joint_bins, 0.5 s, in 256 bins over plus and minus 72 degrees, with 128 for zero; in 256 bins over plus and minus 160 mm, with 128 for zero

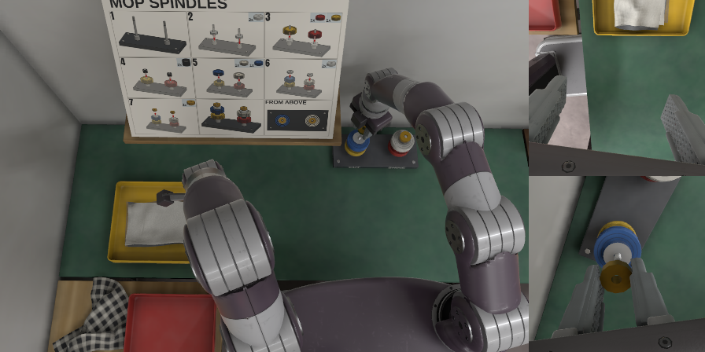R joints -10 56 17 68 -1 40 -109, 548 -103 159, 0 -1 -100, -87 -49 0, 28. L joints 17 2 21 129 0 29 -123, 307 266 309, -1 0 -100, 96 -27 -1, 93. Torso joints 839. Base. Camera 55 184 1287, 32 -2 -95, -8 -100 -1

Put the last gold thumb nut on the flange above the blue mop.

128 129 128 127 128 127 128 0 128 128 128 128 128 128 128 251 128 128 128 128
